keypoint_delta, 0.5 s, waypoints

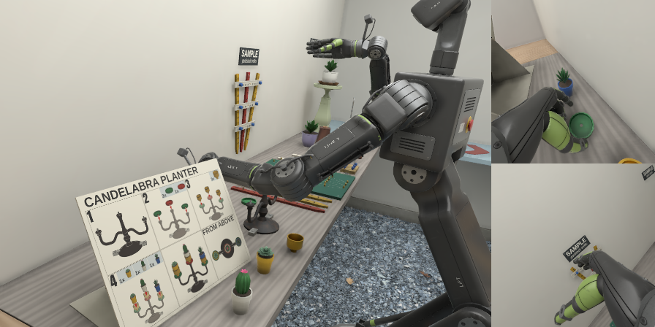R 258 -24 1477, -96 23 -16, -20 -13 97, 96, tips 15 -12 123, 21 106 124, 4 106 125, -13 107 122, -28 104 102. L -213 515 1050, -39 89 23, 54 1 84, 48, tips 15 -4 124, 16 -91 125, 6 -43 75, -10 -40 66, -21 -39 60. Base. Camera 545, 3 29 96, 100 -9 0

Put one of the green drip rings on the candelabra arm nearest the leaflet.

R500500500 L493518507503501504498501496t500500500i500500500m500500500r500500500l500500500 B500500500
